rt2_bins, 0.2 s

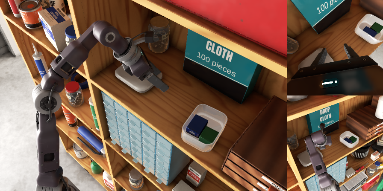R 544 -88 1367, 47 -34 -81, -49 -87 7, 68. Camera 60 -478 2027, 46 44 -77, 68 -73 -2

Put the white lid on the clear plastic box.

0 133 161 124 137 137 169 91
